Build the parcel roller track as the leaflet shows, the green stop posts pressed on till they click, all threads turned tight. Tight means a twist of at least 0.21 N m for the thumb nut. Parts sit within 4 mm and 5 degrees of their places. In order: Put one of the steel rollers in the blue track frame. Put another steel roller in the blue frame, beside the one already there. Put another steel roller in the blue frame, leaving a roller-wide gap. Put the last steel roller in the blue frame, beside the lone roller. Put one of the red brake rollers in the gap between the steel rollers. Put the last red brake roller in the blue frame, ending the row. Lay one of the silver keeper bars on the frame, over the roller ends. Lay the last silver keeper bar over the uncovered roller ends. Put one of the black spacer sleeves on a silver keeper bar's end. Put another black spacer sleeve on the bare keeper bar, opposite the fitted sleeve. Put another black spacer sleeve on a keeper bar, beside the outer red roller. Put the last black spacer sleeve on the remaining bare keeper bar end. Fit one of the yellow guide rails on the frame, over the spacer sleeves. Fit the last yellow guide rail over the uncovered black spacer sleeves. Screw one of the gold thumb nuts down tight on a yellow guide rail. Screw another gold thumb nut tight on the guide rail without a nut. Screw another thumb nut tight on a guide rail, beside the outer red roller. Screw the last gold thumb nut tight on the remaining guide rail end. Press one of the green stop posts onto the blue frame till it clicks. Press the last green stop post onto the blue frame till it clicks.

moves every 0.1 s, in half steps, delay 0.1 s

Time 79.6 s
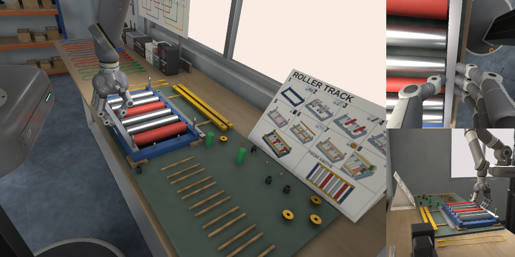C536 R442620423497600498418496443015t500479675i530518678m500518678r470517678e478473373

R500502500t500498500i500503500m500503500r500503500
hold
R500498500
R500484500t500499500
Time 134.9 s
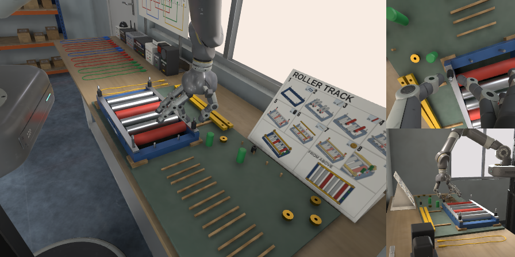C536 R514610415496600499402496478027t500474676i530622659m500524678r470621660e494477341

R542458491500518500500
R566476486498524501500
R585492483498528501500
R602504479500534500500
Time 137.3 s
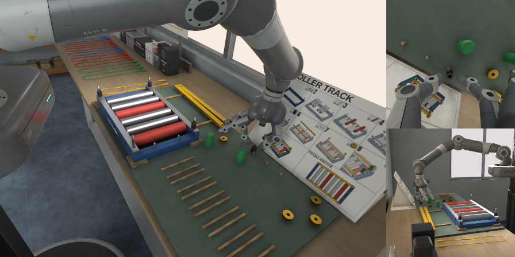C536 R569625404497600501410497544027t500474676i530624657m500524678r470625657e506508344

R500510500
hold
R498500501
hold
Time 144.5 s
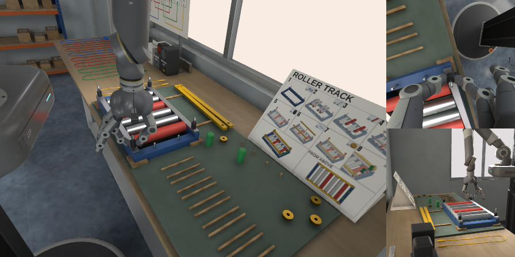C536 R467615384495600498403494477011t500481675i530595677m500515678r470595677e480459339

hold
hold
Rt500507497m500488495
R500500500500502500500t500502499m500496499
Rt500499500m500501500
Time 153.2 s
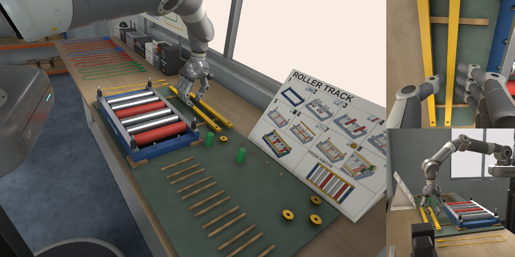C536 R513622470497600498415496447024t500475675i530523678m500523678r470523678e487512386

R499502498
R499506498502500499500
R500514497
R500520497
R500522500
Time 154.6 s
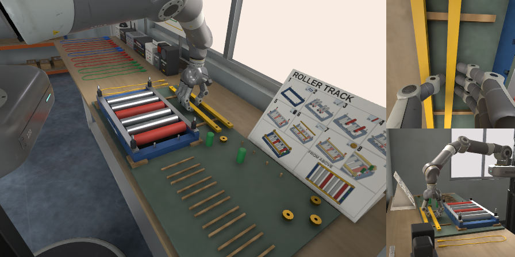C536 R512628470497600498415497447019t500477675i530520678m500520678r470520678e487515386

Rt500499500i500499500m500499500r500499500
Rt500508497i500496498m500496498r500496498
Rt500518493i500493497m500493497r500493497
Rt500524490i500490496m500490496r500490496
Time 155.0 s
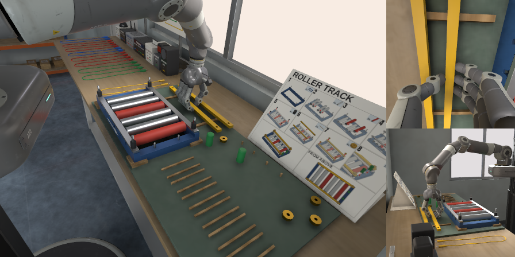C536 R512628470497600498415497447016t500478675i530517678m500517678r470517678e487515386

Rt500522491i500490496m500490496r500490496
Ri500489496m500489496r500489496
R500496500
R500484500
R500466500
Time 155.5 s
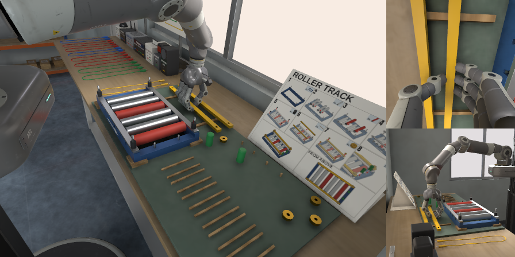C536 R512628470497600498415497447014t500480675i530517678m500517678r470517678e487515386

R500444500
R497428497498500501500e500460487
R492422494
R483426486
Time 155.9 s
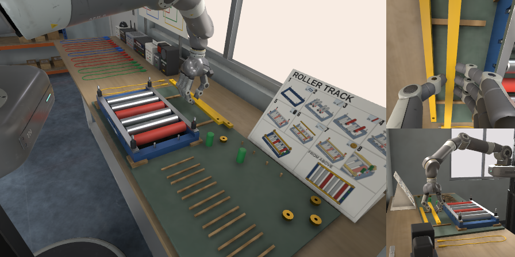C536 R512616470497600498415497447014t500480675i530517678m500517678r470517678e487507384

R458438472
R438452458498498501500
R422466445
R411476442498500504500e498438454
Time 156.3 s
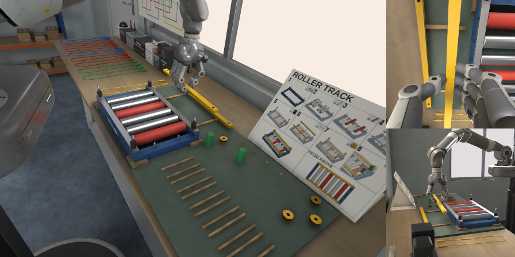C536 R504603464497600498416497446014t500480675i530517678m500517678r470517678e487492377

R409480439e495444457
R409480439e488444461
R407480437497498503500
R407480437
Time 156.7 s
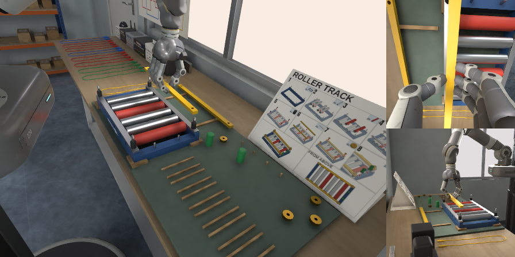C536 R484598451496600498416496446014t500480675i530517678m500517678r470517678e485478367

R409480439
R409480439498500504500
R407480437498498504500
R409482439
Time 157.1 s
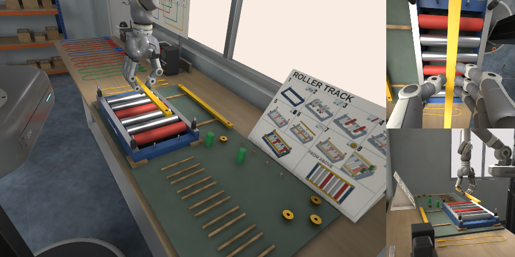C536 R463594437495600497416495446014t500480675i530517678m500517678r470517678e479466360

R418492446497500503500e480472483
R430506455
R453532469
R474550485500498503500
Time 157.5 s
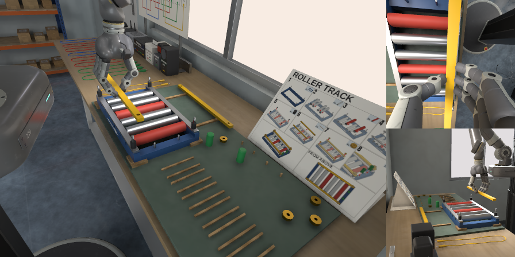C536 R445592425495600496417493445014t500480675i530517678m500517678r470517678e473459357

R489552493
R497540497
R500520500
R500506500
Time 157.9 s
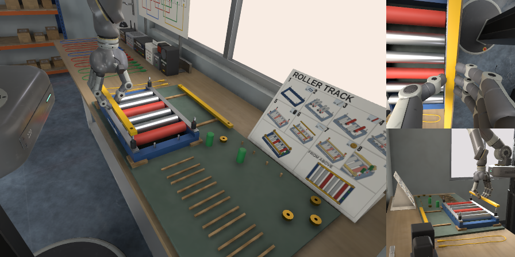C536 R442603423494600496417492445014t500480675i530517678m500517678r470517678e475463362

hold
hold
R500500500502500499500
R499504498503500497500
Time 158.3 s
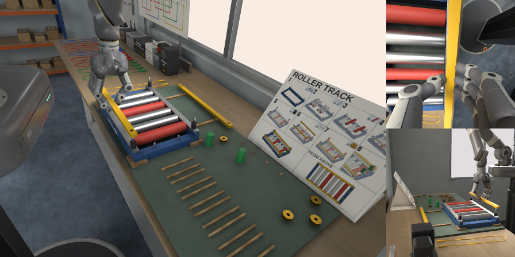C536 R442604423494600496417492445014t500480675i530517678m500517678r470517678e475464363

R499508498503500497500
R500510500
R503510500
R501510502
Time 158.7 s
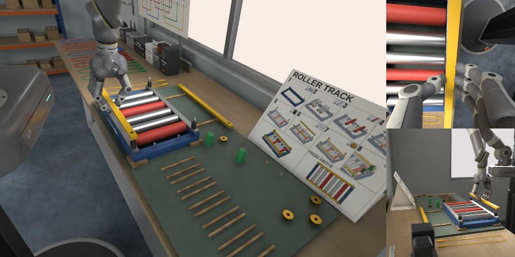C536 R441605422495600497417494445014t500480675i530517678m500517678r470517678e474464364

hold
hold
hold
R499502498
R499504498
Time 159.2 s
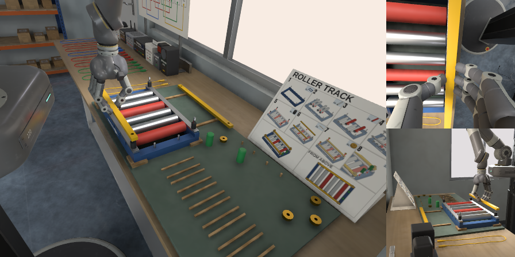C536 R442607423495600497417494445014t500480675i530517678m500517678r470517678e475465365

R499508498
R499512498
R499512498
R499510498
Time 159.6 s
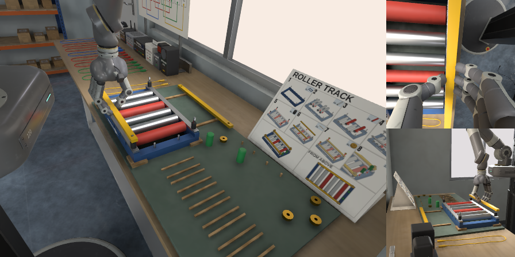C536 R441608423495600498417494445014t500480675i530517678m500517678r470517678e475466366

R500506500
hold
hold
hold
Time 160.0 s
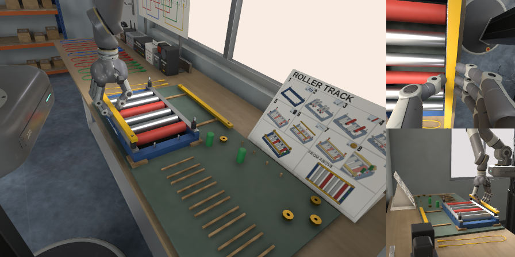C536 R441610423495600497417494445014t500480675i530517678m500517678r470517678e475466367

R503502500504500502500
R501502502
R497500500
R496498498501500502500
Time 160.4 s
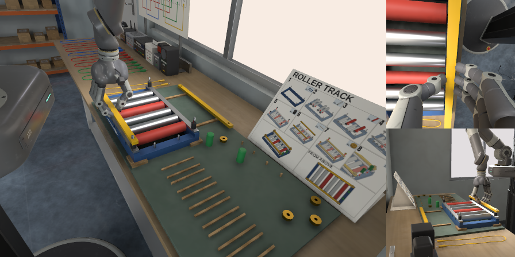C536 R442610423495600499417495445014t500480675i530517678m500517678r470517678e475466366

R499498496503500503500
R502498496
R503500497501500502500
R501500502
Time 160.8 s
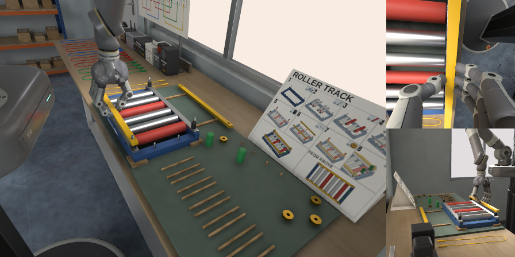C536 R442610422493600500417494445014t500480675i530517678m500517678r470517678e476466365

hold
R498498501
hold
R499500498
